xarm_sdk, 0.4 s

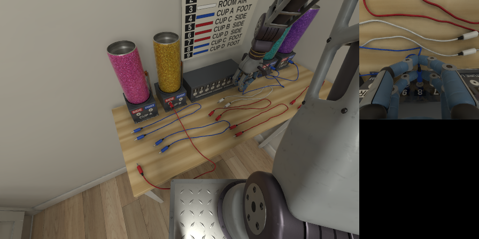R 828 -113 49, 2 1 -100, -43 90 0, 0, tips 19 -6 145, 18 4 144, -18 11 146, -18 -10 146. Base. Head 0 55. Camera 304 190 493, 58 0 -82, 0 -100 0
arm.set_servo_cartesian([827.9, -112.9, 48.9, -179.9, 1.5, -154.6])
arm.set_gripper_position(0)
arm.move_thumb(18.7, -6.1, 144.6)
arm.move_index(18.4, 4.1, 143.7)
arm.move_middle(-18.4, 11.0, 145.9)
arm.move_ring(-18.4, -10.3, 146.2)
base.move(0.0, 0.0, 0.0)
head.move(0.0, 54.8)

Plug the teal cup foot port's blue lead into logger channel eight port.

arm.set_servo_cartesian([832.6, -111.3, 48.7, -179.8, 1.6, -154.6])
arm.move_thumb(18.5, 8.3, 136.6)
arm.move_index(18.4, -17.0, 131.3)
arm.move_middle(-18.4, -17.3, 130.3)
arm.move_ring(-18.4, 19.1, 129.7)
